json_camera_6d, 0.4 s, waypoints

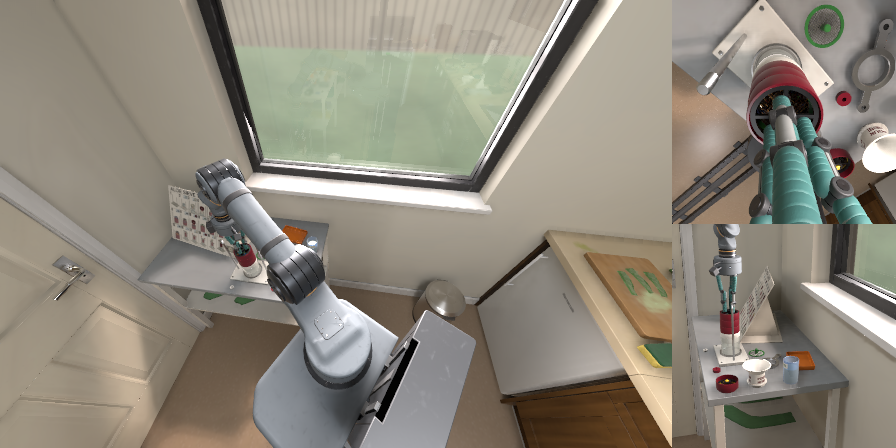R -408 103 965, -1 67 75, 15 -74 66, 20. Base. Camera 991, 0 -67 -75
{"arm": {"position": [-0.408, 0.103, 0.965], "rotation": [-0.989, -0.116, 0.091, 0.147, -0.737, 0.659], "gripper": 0.020}, "base": [0.000, 0.000, 0.000]}

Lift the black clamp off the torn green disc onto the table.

{"arm": {"position": [-0.396, 0.083, 0.917], "rotation": [-0.989, -0.114, 0.094, 0.148, -0.735, 0.661], "gripper": 0.015}, "base": [0.000, 0.000, 0.000]}
